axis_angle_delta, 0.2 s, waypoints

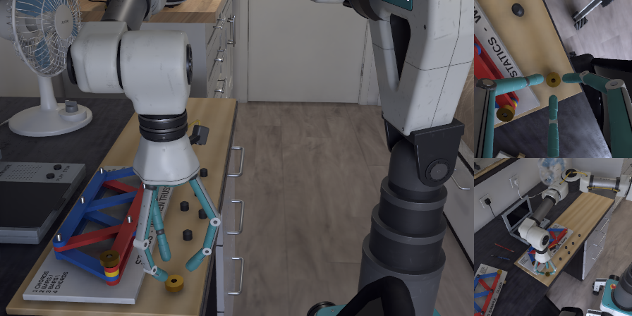R 477 184 56, 0 0 -100, -34 94 0, 35, tips 0 -24 199, 21 12 199, -20 12 199. Base. Camera 495 778 513, -16 -88 -44, -98 19 0

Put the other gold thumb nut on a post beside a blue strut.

position: 0.0 0.0 -0.6; rotation: 0.11 0.02 -0.99 0.1; gripper: 3.5; thumb: 0.0 0.0 0.0; index: 0.0 0.0 0.0; middle: 0.0 0.0 0.0
base: 0.0 0.0 0.0
